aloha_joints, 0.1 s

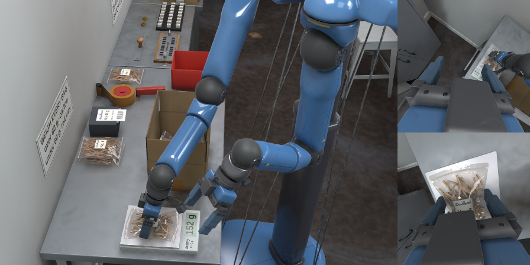R joints -39 32 41 -14 -69 73, 525 84 859, 20 -12 -97, -49 -87 1, 94. L joints 21 -11 136 11 -92 -16, 442 305 1102, 57 1 -82, 1 -100 0, 94. Torso joints 829. Base. Camera 771 1099 2112, -29 -71 -64, -93 36 2
[0.358, -0.184, 2.380, 0.197, -1.613, -0.284, 1.00, -0.685, 0.555, 0.720, -0.242, -1.202, 1.272, 1.00, 0.829, 0.000, 0.000, 0.000]

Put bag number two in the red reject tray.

[0.357, -0.183, 2.378, 0.197, -1.613, -0.284, 1.00, -0.688, 0.553, 0.716, -0.247, -1.191, 1.278, 0.89, 0.829, 0.000, 0.000, 0.000]
